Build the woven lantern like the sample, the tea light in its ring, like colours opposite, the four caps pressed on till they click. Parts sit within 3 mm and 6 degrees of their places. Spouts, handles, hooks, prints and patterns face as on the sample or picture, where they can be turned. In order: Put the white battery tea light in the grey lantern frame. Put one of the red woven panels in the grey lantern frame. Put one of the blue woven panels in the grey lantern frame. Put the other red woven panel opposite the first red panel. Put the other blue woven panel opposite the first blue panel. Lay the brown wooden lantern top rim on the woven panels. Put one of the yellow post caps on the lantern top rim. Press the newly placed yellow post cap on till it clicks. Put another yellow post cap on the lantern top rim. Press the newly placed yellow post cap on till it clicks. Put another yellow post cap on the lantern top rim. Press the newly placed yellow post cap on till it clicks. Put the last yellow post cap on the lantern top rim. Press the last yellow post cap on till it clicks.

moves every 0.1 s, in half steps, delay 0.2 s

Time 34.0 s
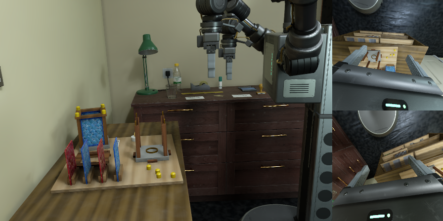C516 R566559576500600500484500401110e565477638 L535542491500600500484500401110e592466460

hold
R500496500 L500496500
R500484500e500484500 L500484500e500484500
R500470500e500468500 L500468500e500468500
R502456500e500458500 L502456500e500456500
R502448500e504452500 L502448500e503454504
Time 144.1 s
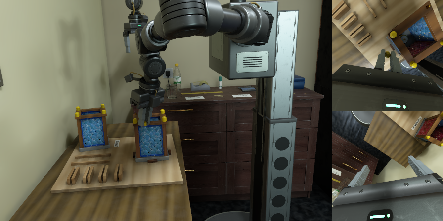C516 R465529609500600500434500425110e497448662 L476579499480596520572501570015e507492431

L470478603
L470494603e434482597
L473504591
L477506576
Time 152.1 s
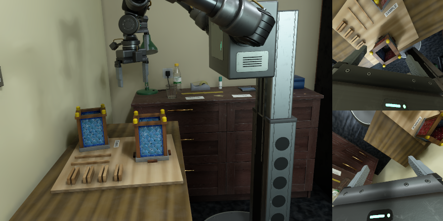C516 R465529609500600500434500425110e497447662 L467554531499600500571500570110e489466477

done
